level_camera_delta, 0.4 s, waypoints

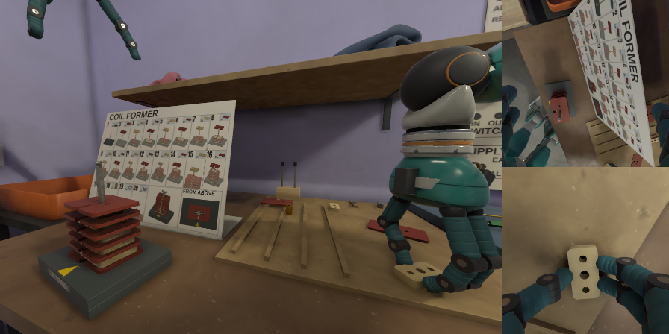R 226 154 207, 0 100 -1, 16 -1 -99, 22, tips 0 -21 145, 12 18 146, -12 19 146. L -319 -219 361, 4 99 14, 59 -14 79, 126, tips 0 75 145, 12 -74 147, -12 -74 147. Base. Head -3 6. Camera 181, 0 10 100, 100 0 0

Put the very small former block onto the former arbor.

R379427509499522500485t500521492i500484494m500483494 L500500500 B500500500 E500501
